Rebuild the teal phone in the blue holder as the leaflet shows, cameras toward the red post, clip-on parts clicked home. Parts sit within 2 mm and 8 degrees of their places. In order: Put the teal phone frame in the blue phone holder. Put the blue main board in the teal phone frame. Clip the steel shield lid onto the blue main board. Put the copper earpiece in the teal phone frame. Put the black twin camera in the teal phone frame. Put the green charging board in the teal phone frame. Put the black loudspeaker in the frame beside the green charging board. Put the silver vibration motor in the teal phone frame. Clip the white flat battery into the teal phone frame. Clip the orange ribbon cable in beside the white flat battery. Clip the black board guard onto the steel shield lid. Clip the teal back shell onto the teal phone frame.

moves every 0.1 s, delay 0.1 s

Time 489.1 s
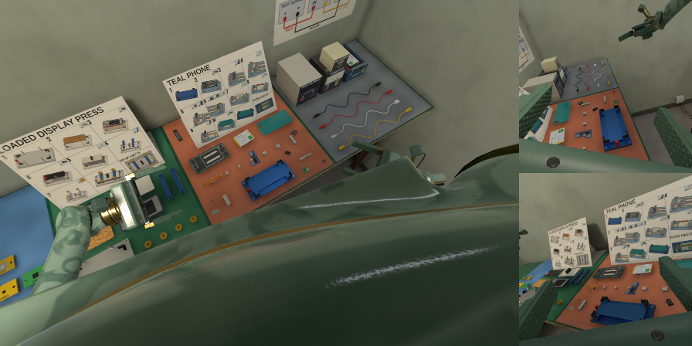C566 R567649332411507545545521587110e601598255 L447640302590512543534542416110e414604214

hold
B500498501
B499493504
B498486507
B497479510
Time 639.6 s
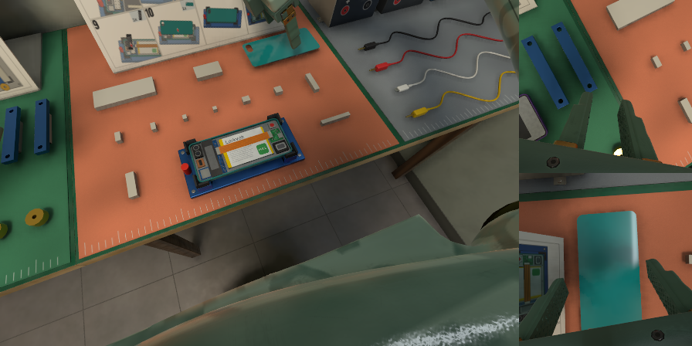C566 R515581369537591519547500412085e560523330 L410565296514591540595500468029e371523209

R500504499500506500500
R500503499500502500500
hold
hold
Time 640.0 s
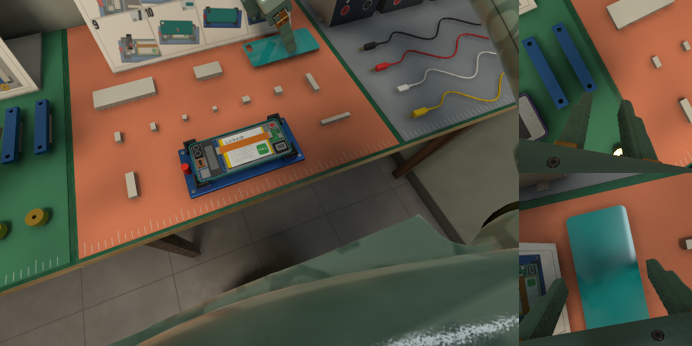C566 R514583369539591516539500408085e559524330 L410565296514591540595500468029e371523209

hold
R501503500499500502500
R502506501499501504500
R503508501499501505500
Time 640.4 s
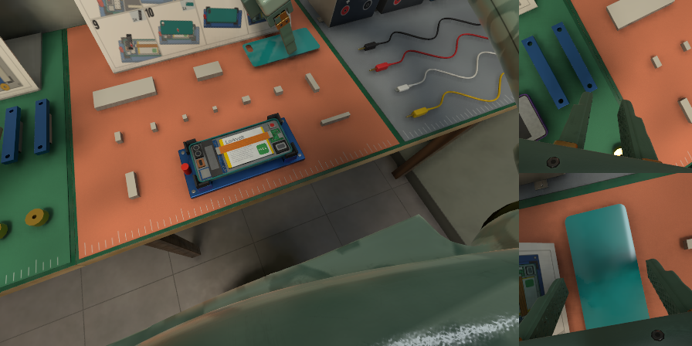C566 R515584369536592515538500408085e560525330 L410565296514591540595500468029e371523209

R503508500498500505500
R502507500
R500505500
R500504500
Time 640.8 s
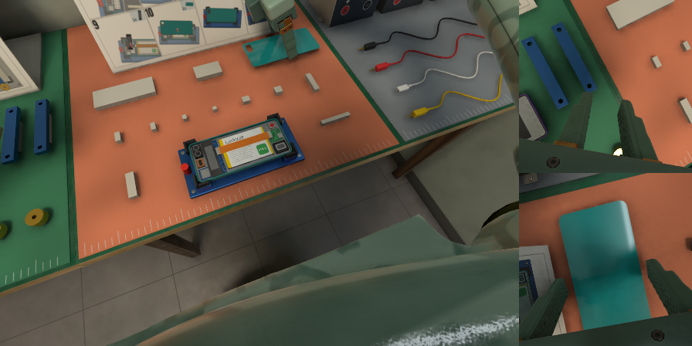C566 R515587369532594513538500408085e563528330 L410565296514591540595500468029e371523209

R500503500
hold
R500500499
R500500499
hold
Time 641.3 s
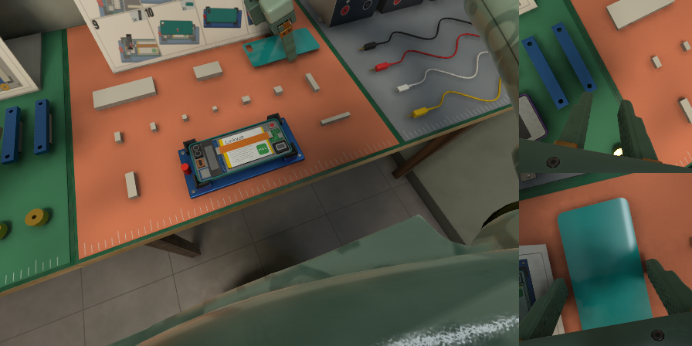C566 R515588370532594513538500408085e563529330 L410565296514591540595500468029e371523209

R500499500500500501486
hold
hold
hold
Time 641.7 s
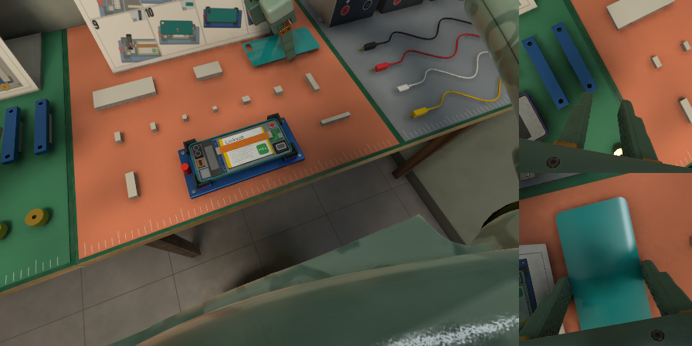C566 R515588370531594513538500408075e563529330 L410565296514591540595500468029e371523209

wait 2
R501496499
R500492498
R498488493
R496487485
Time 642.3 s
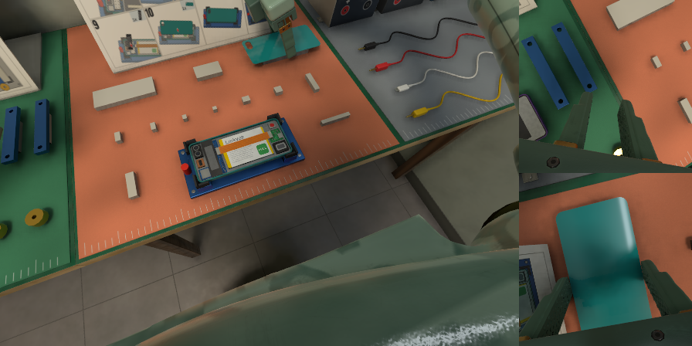C566 R515586368531594513538500408075e563527330 L410565296514591540595500468029e371523209

R492486470
R488486456
R486489449499501499500
R486491447
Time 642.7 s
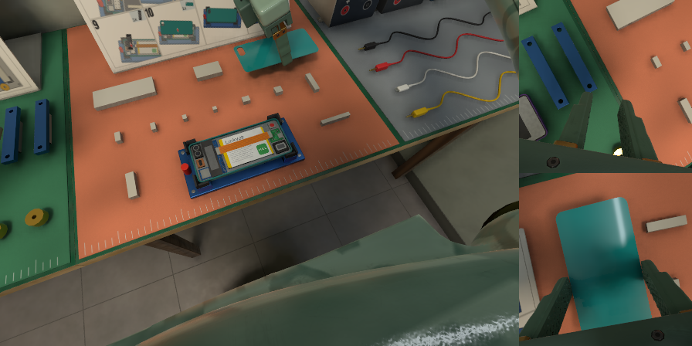C566 R510580352532594514538501408075e564524330 L410565296514591540595500468029e371523209

R485494447e490493499
R485495446498501500500e486494499
R485496446
R485498446
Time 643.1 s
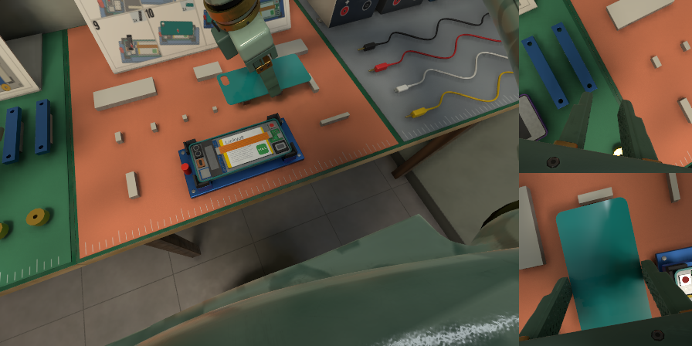C566 R504578329532594513537500407075e559522330 L409565296514591540595500468029e371523210

R485499446498501500500e475503499
R486500447e471502497
R488502453
R490503462
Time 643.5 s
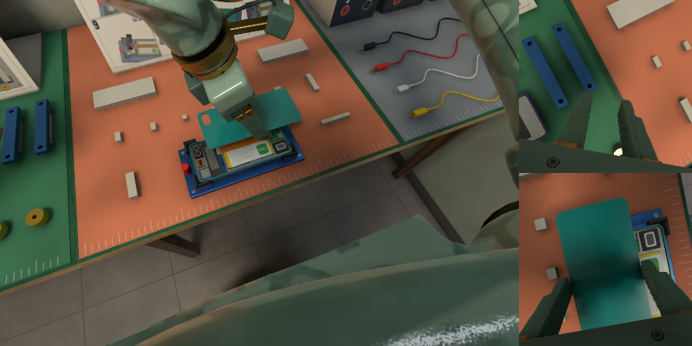C566 R498578307532594512536499407075e548523329 L410565296514591540595500468029e371523209

R493504474
R496505485
R498503493
hold
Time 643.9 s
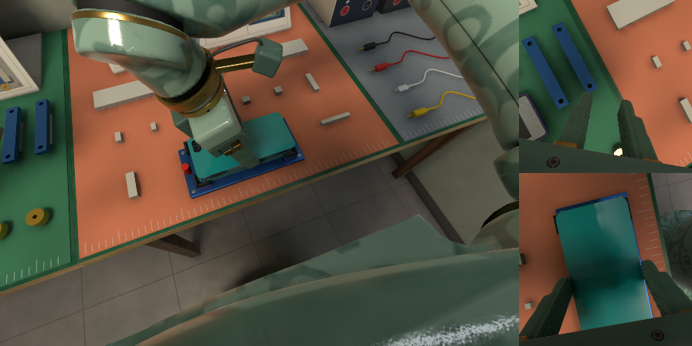C566 R496580300532594511536498407075e543526328 L410565296514591540595500468029e371523209

R500500499
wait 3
R500500500
R500502500
R500503501
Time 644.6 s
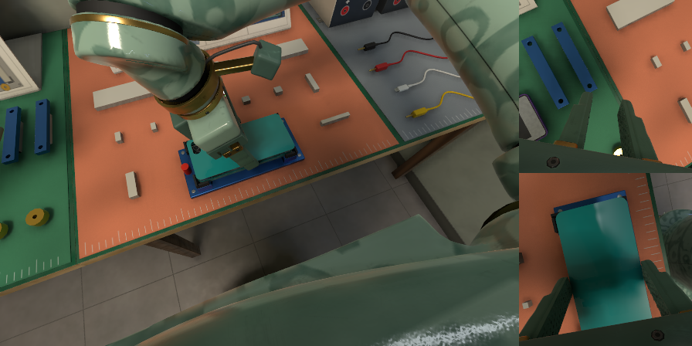C566 R496580300532594511536498407075e543527328 L410565296514591540595500468029e371523209

R499504501
R499504501
R500503500
R500503500
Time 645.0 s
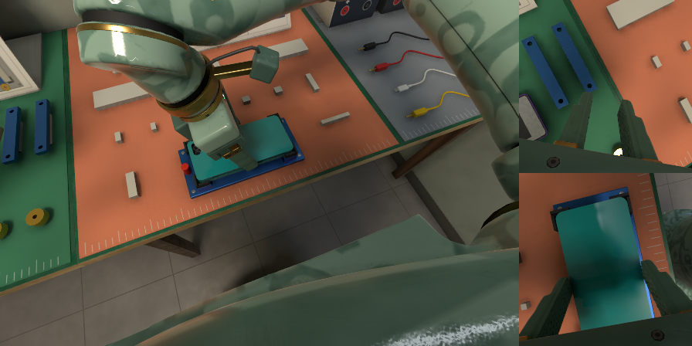C566 R496582300532594511536498407075e542528328 L410565296514591540595500468029e371523209

R500503500
R500503500
R500499500
hold
